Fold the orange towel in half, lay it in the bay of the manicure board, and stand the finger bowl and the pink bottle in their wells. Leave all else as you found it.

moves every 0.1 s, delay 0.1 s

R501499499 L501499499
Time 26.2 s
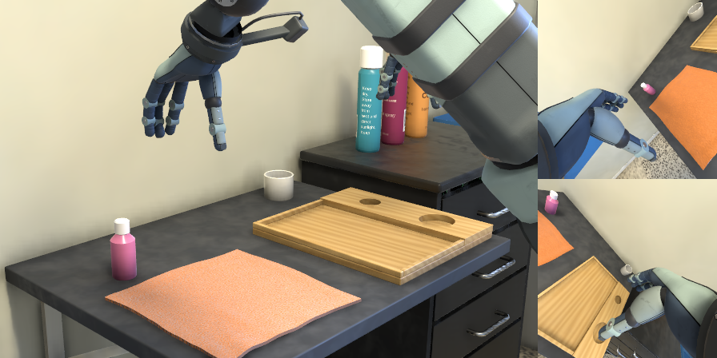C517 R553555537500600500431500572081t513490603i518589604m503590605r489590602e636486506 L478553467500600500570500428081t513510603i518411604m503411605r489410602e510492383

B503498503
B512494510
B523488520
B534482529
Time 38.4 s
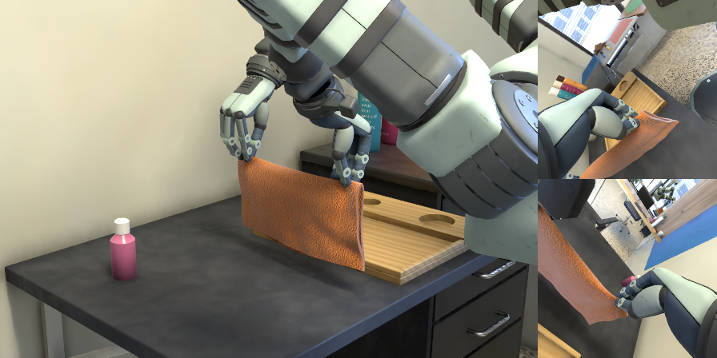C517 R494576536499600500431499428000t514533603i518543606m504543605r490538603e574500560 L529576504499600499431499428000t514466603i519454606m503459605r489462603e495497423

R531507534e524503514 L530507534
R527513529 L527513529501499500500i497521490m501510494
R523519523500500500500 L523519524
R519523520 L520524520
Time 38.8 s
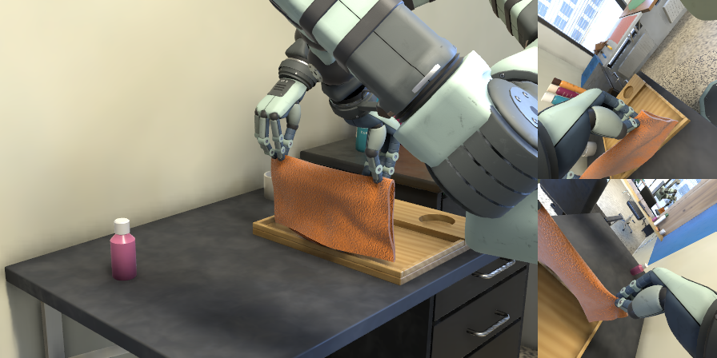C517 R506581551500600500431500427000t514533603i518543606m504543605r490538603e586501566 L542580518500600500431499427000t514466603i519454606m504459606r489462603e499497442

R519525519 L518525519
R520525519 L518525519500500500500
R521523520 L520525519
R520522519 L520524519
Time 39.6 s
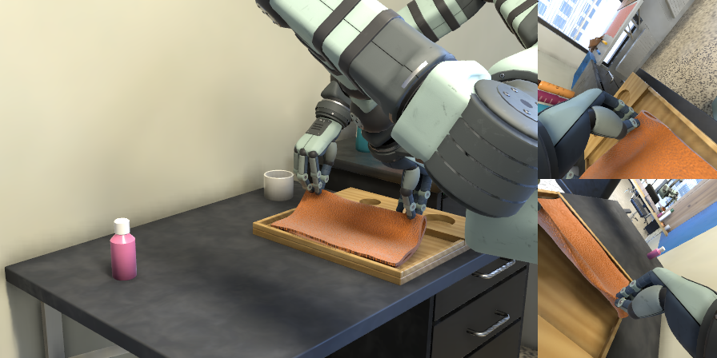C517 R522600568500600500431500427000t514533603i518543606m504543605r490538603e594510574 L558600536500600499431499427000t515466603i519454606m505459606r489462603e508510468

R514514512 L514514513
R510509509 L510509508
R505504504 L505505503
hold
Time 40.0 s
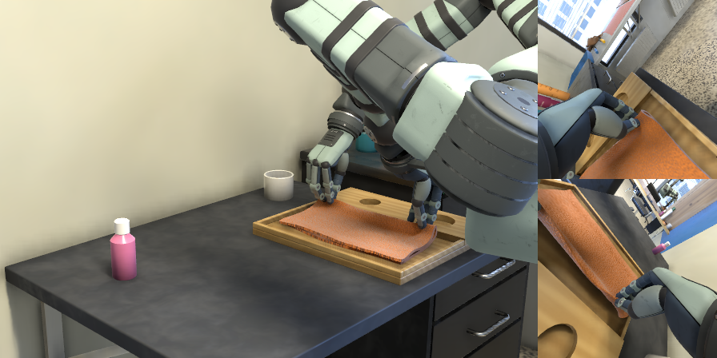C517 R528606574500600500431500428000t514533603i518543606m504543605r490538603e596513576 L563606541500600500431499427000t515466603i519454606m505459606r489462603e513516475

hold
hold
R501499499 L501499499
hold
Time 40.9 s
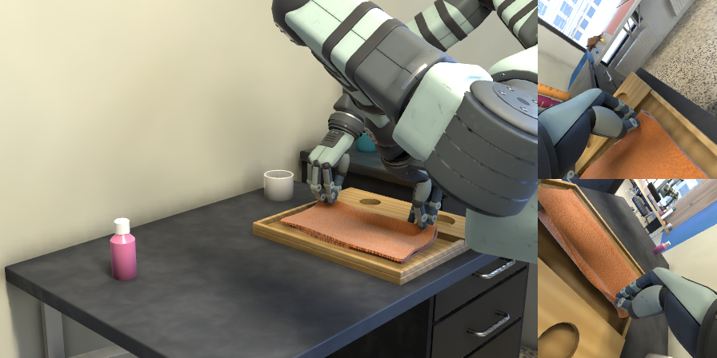C517 R528606573500600500431500427000t514533603i518543606m504543605r490538603e596513576 L563606541500600500431500427000t515466603i519454606m505459606r489462603e513516476

hold
Rt502526487i497481491m500492496r500501500 Lt502474486i497521490m499510494r500499500
Rt500511497i499496499m499504501r499509502 L500500498500499500500t500487494i498509496m499501498r499491501
R501499499500501500500t499481504i500523503m499527503r498529503 Lt498510501i499489500m499486501r499477502
Rt499465502i500538500m500538501r499541500 Lt498525501i499479500m499470501r500472501
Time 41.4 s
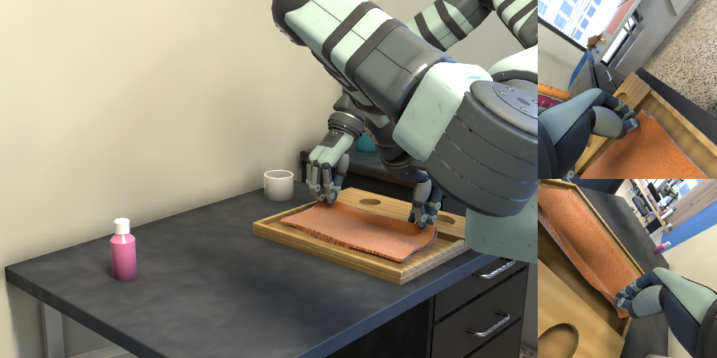C517 R528606573500600500431500428000t514533604i519546607m503546606r489544604e596513576 L563606541500600500432500427000t514466603i518453606m504458606r489456603e513516476

Rt500462500i499534499m501530499r501534498 Lt498529501i500477499m499473500r500478499
Rt500475497i499519497r502519497 Lt499519500m500485498r501489498
Rt500489498i499510497m500508498r501508498 Lt500507500i500493499m500495499r501495498
Ri500506498m500505499
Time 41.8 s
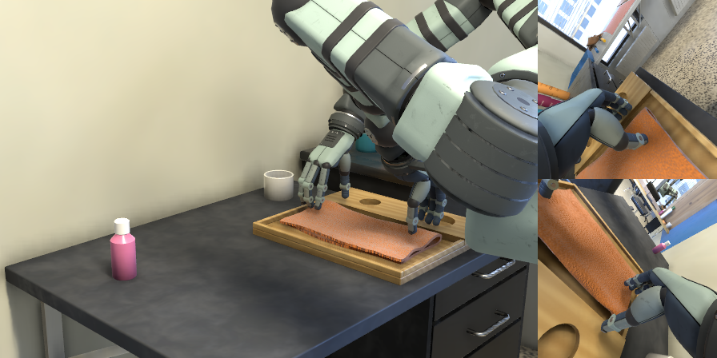C517 R528606573500600500431500428071t513496605i518579607m504581606r489583603e597513576 L563606541500600500432499427049t512492604i518430606m503430605r489431603e513516476

Lm500499500
Lr500499500
R500498499 L501497499
R499493500500499500500 L501491499e498499498
R498486502 L500483498
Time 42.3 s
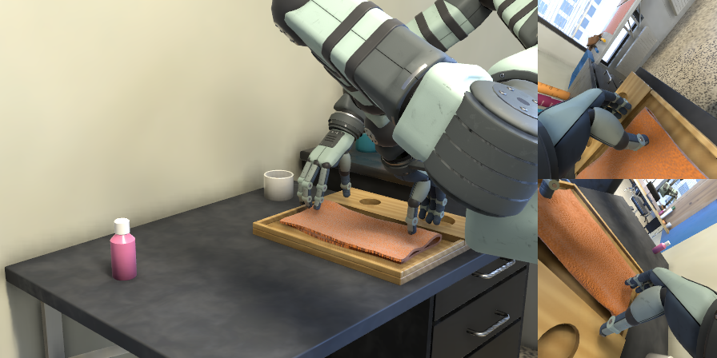C517 R528606573500600500430500428077t513494605i517581607m503585605r489585602e597513576 L563606541500600500432500427051t513492605i518429605m503429605r490429602e513516476

R495480508501501501500 L499471497
R491479515503504502500 L497462495500499500500
R486484523505508503500 L489463488500496500500
R482492528506510504500 L479472480501492500500
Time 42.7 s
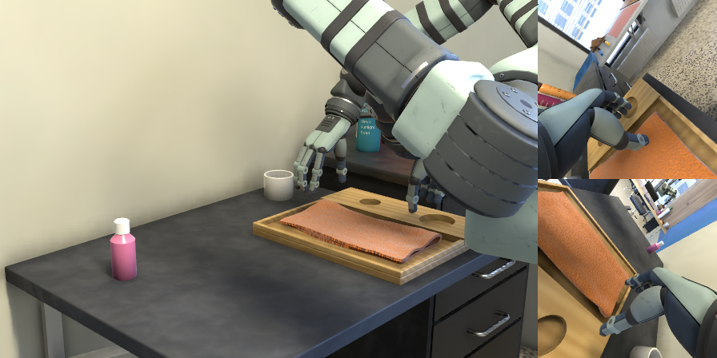C517 R525599577498600502429500429077t513494605i517581607m503585605r489585602e597511575 L562595540500600500432500426051t513492605i518429605m503429605r490429602e512510471

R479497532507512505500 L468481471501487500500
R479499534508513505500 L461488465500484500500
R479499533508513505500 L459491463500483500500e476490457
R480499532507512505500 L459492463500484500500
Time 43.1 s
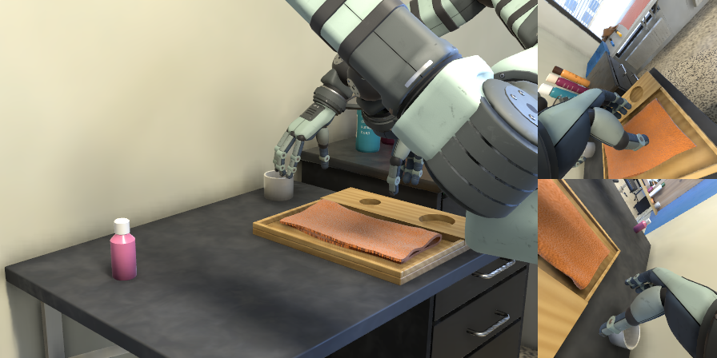C517 R516597591493599512418501442077t513494605i517581607m503585605r489585602e594513576 L550586529500600500446500416051t513492605i518429605m503429605r490429602e504501456

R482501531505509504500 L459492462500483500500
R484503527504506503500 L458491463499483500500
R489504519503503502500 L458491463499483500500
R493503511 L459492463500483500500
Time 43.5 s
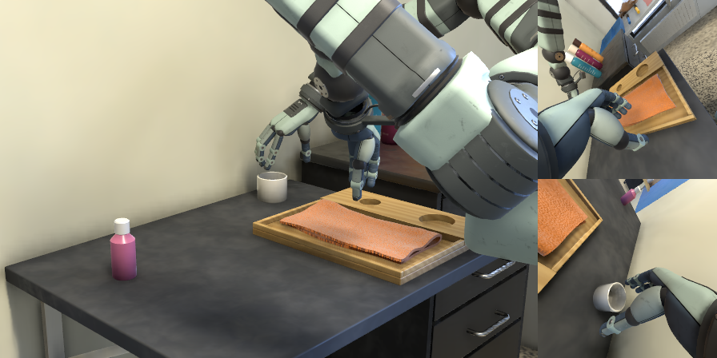C517 R508598605490597520411500454077t513494605i517581607m503585605r489585602e588518576 L532582514500600500469500405051t513492605i518429605m503429605r490429602e497497436

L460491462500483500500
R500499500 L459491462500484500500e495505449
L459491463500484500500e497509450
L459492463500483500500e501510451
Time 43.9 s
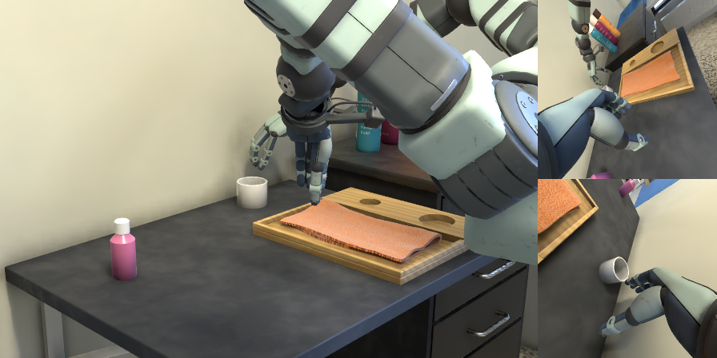C517 R506599608489597522411500455077t513494605i518581607m503585605r489585602e586520576 L514579498500600500493500400051t513492605i518429605m503429605r490429602e495497413

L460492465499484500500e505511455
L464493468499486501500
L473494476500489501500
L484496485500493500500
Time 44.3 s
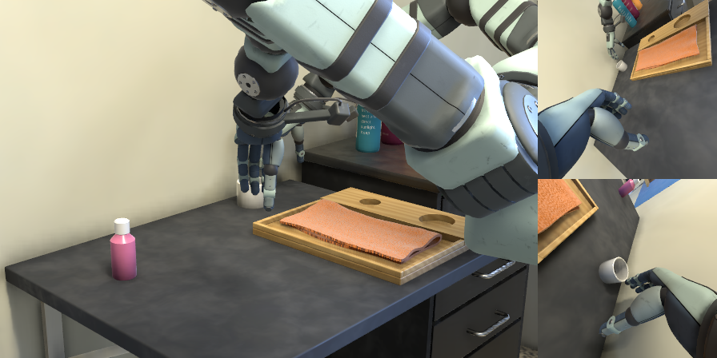C517 R506599608489597522411500455077t513494605i518582607m503585605r489585602e586520576 L497576483500600500517500401051t513492605i518429605m503429605r490429602e496502393

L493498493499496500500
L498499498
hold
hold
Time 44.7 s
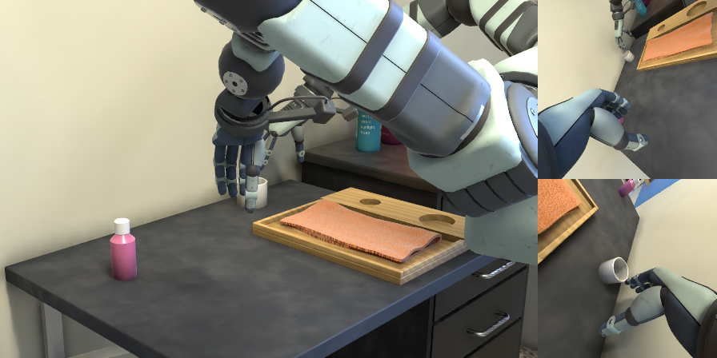C517 R506599608489597522411500455077t513494605i518582606m503585605r489585602e586520576 L493575479500600500524500403051t513492605i518429605m503429605r490429602e498503389

R497499495
R493499491
R486499485
R481499480e488501496
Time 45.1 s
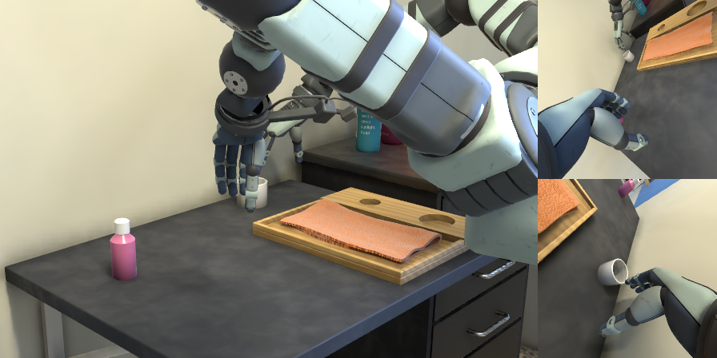C517 R504599607489597522411500455077t513494605i518582606m503585605r489585602e585520576 L493575479500600500524500403051t513492605i518429605m503429605r490429602e498503389

R479499477
R480499477500501500500
R485499483
R490499488
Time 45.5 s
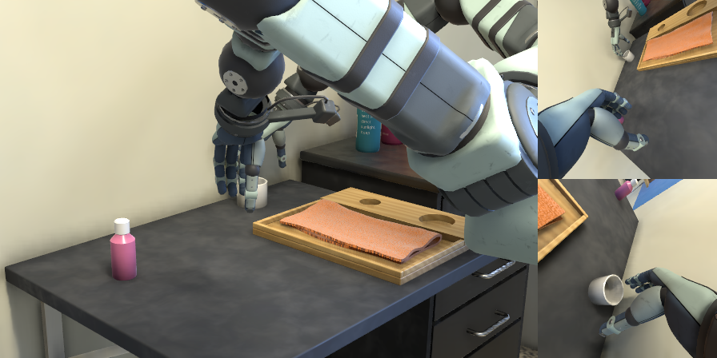C517 R496599598489597522411500455077t513494605i518582606m503585605r489585602e580519574 L493575479500600500524500403051t513492605i518429605m503429605r490429602e498503389

R496499494
Ri500502499
hold
hold
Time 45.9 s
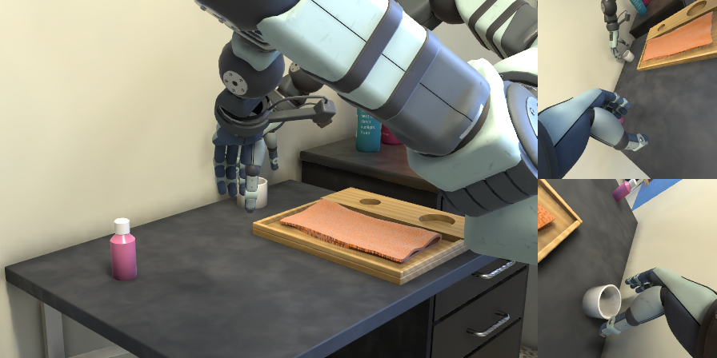C517 R493599595489597522410500456077t513494605i518582606m503585605r489585602e578519573 L493575479500600500524500403051t513492605i518429605m503429605r490429602e498503389

R501503500t500503500m500496500r500497500
R501509500t500507500i500499499m500493500r500494500
R501515500t500509500i500496499m500490500r500491500
R500518500t500510499i500496498m500490500r500490500
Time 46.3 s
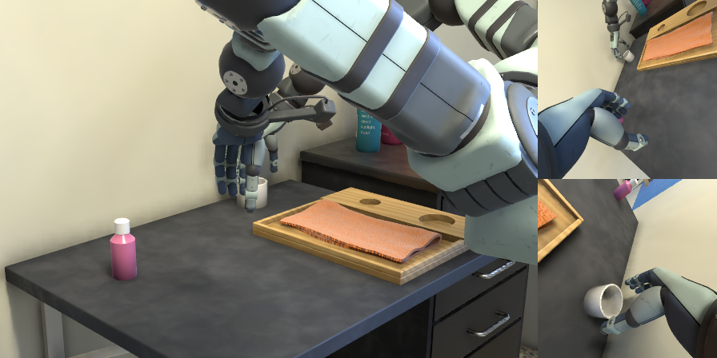C517 R493601595489597522410500456071t513497605i517580607m503581605r489582602e577520573 L493575479500600500524500403051t513492605i518429605m503429605r490429602e498503389

R500516499t500509500i500497498m500495500r500495500
R501512499t500504500i500496499m500495500r500496500
Rt499500500r500496500
Ri500495500m499500500
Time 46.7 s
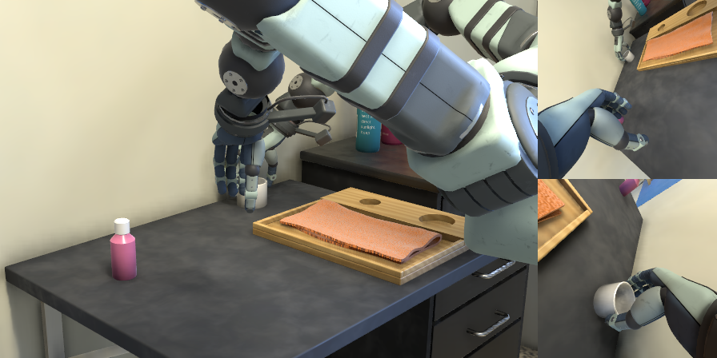C517 R493608595489597522410500455055t513506604i517575605m503572605r489573602e576524574 L493575479500600500524500403051t513492605i518429605m503429605r490429602e498503389

R501500500t500504500i500499500m500499500r500496500
Rt501513500i500496500m500497500
Rt502520498i500492500m501495499
Rt502519498i500490500m500494499
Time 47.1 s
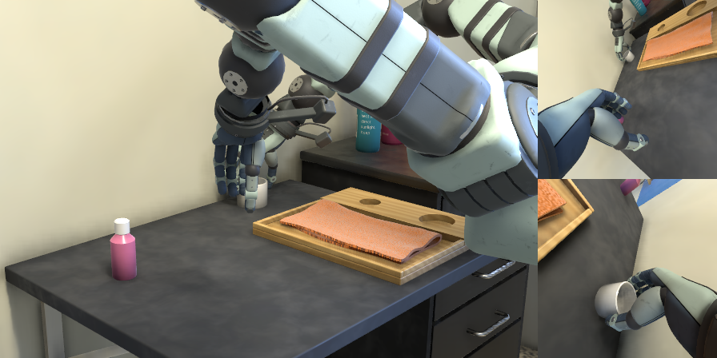C517 R493608595489597522410500455054t512506604i517573605m503572605r489569602e576524574 L493575479500600500524500403051t513492605i518429605m503429605r490429602e498503389

Rt501519497i500488499m500493499r500499500
Rt501518498r500498500
Rt501517498i499489499
Rt501516498i499490499
Rt501515499i500491500
Rt501514499i500492500m501495499
Rt501513499
hold
R501499499t501514499
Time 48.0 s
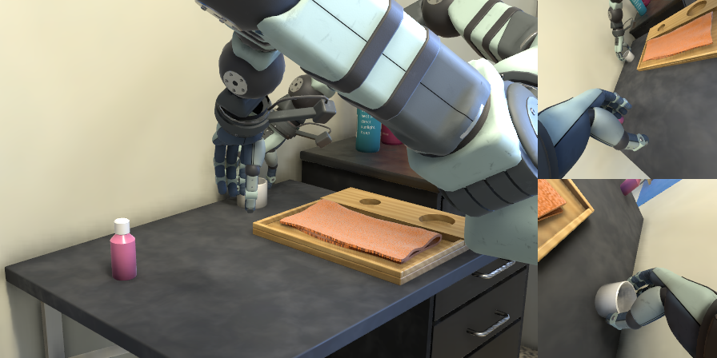C517 R493608595489597522410500456051t513508605i518572605m503571605r489566602e576524574 L493575479500600500524500403051t513492605i518429605m503429605r490429602e498503389

R502493499
R503486498
R505476497500499501500
R510470495
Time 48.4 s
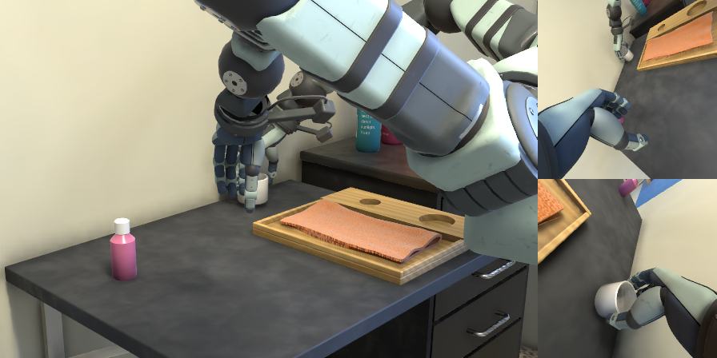C517 R493606595489597522410500456051t513508605i518572605m504571605r489566602e577522574 L493575479500600500524500403051t513492605i518429605m503429605r490429602e498503389

R521473490500497500500
R532482485500495500500e531482503
R541491481500493500500e538487505
R546497478500492500500
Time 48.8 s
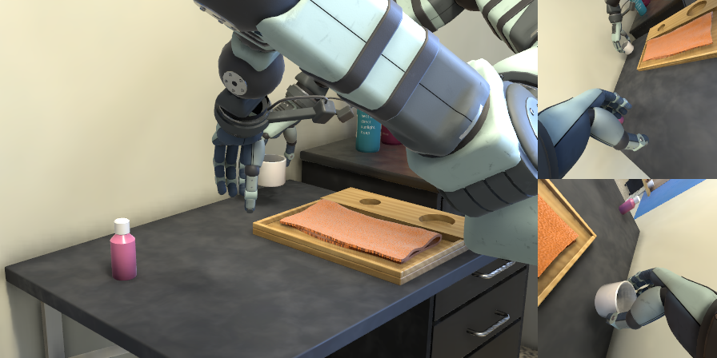C517 R503595590487597521413499450051t513508605i518572605m504571605r489566602e587514574 L493575479500600500524500403051t513492605i518429605m503429605r490429602e498503389

R549500477500491499500
R549500477500492499500
R549500477500492499500
R549500477499491500500
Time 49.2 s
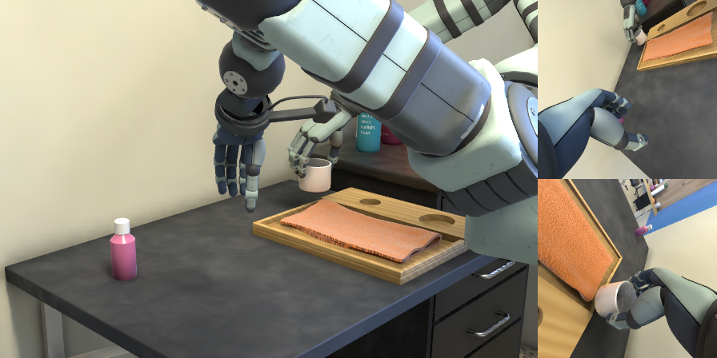C517 R524595581485597520420500440051t513508605i518572605m504571605r489566602e605509575 L493575479500600500524500403051t513492605i518429605m503429605r490429602e498503389

R549501477499491500500e545504496
R549501477500492499500
R543501478500492499500e526488486
R538501481500493499500e498463477
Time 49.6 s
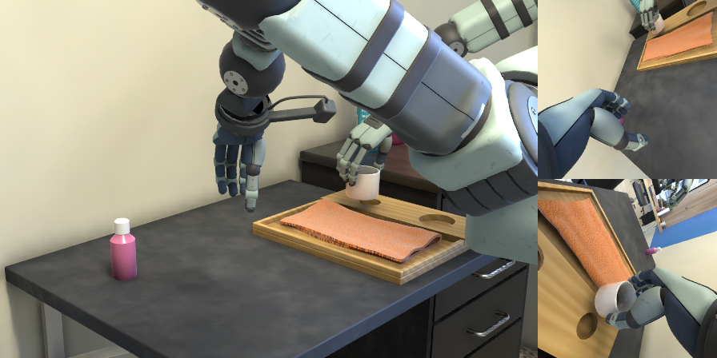C517 R544596572482597518428499431051t513508605i518572605m504571605r489566602e625510573 L493575479500600500523500403051t513492605i518429605m503429605r490429602e498503389

R537500483500494499500e480453472
R540500481500493499500e478459472 L499500498
R542501480500493500500e482471477
R539504482500495500500e483481484
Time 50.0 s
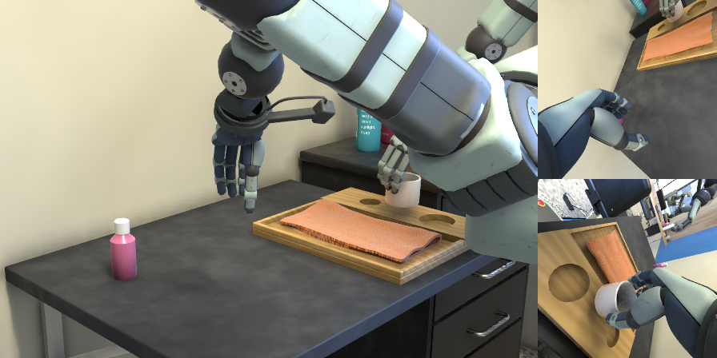C517 R561596564482597516435500424051t513508605i518572605m504571605r489566602e621493562 L492575479500600500524500403051t513492605i518429605m503429605r490429602e497503389

R530506486500497500500e484490493
R520507491e487496498
R511505495e491499501
R505502497e496500501
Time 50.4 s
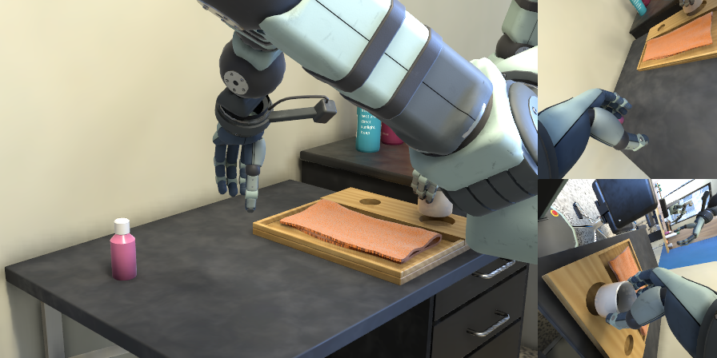C517 R571598559481597515438500421051t513508605i518572605m504571605r489566602e615488557 L493575479500600500524500403051t513492605i518429605m503429605r490429602e497503389

Re499500500
hold
hold
R501500500
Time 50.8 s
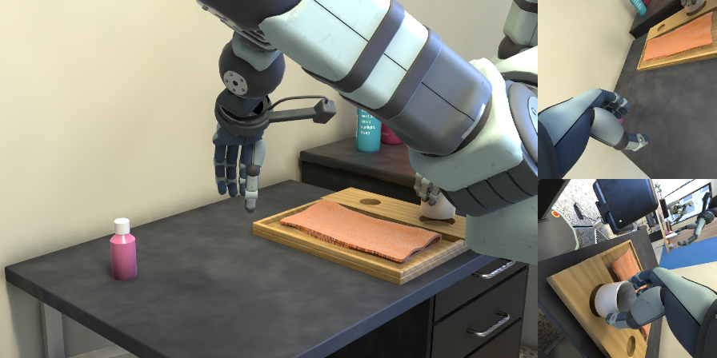C517 R572599559481597515438500421051t513508605i518572605m504571605r489566602e614488558 L493575479500600500524500403051t513492605i518429605m503429605r490429602e498503389

R501502499
R501504499t502515499m500494500e493503505
R501505498e491504506
R500505499e493504505
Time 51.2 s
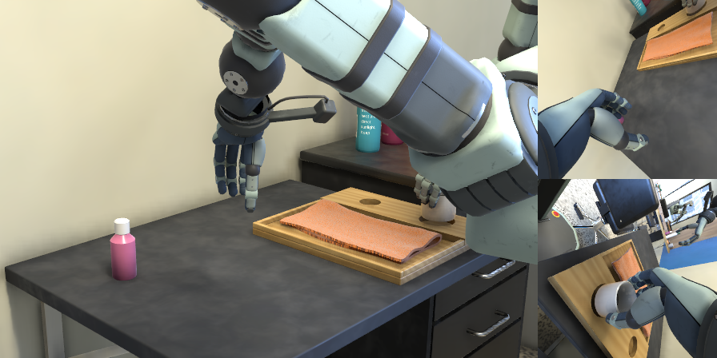C517 R573601559481597515438500421051t514508605i518572605m503571605r489566602e613489559 L493575479500600500524500403051t513492605i518429605m503429605r490429602e498503389

R500505499e495505505
R501505499e495505505
R501505499t499514498e494505505
R500505499e494505505
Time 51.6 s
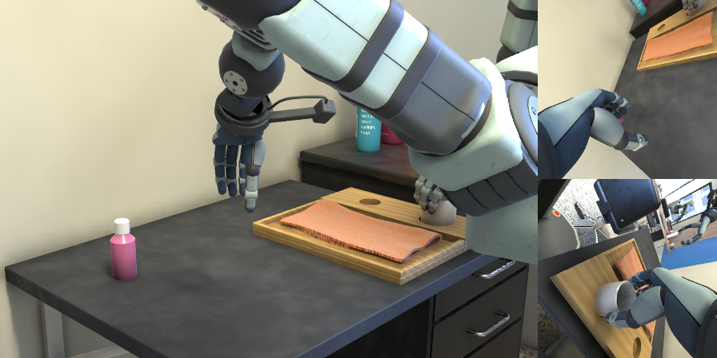C517 R573603559481597515438500421051t514508605i518572605m503571606r489566602e611490561 L493575479500600500524500403051t513492605i518429605m503429605r490429602e497503389

R501505499e494505505
R501505499e494505505
R501505499t500513499m500495499e494505505
R501499499e501500500
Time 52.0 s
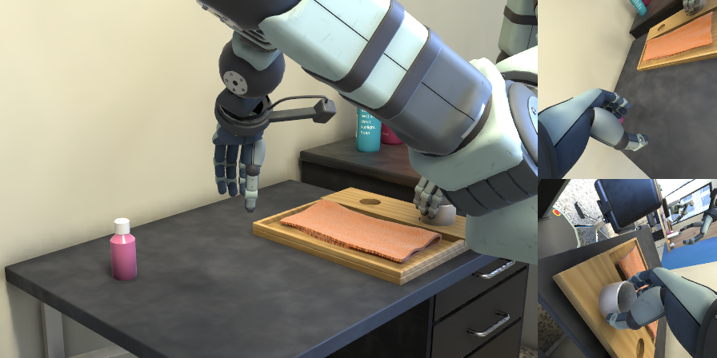C517 R572605558481597515438500421051t513508604i518572605m503571606r489566602e608492562 L493575479500600500524500403051t513492605i518429605m503429605r490429602e498503389

R501498500e503499499
Re501500500
hold
hold
hold
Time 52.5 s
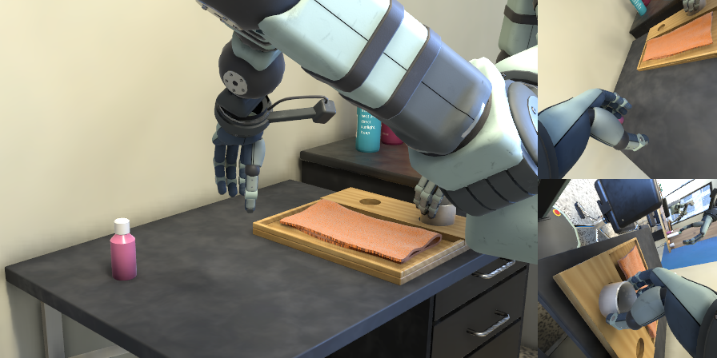C517 R573605559481597515438500421051t513508604i518572605m503571605r489566602e609492562 L493575479500600500524500403051t513492605i518429605m503429605r490429602e497503389

Rt501509500i500495500m500497500
R500500499500501501500t500503500i500498500m500499500e494501501
Rt500499500i500501500m500501500
R501500499500501500500r500501500
Ri500501500m500501500r500502500
